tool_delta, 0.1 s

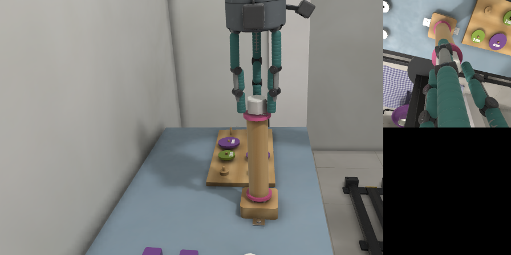R 99 239 654, -1 100 0, -75 -1 66, 46. Base. Camera 476, -4 39 92, 100 9 0

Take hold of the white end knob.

R500500500500500444500
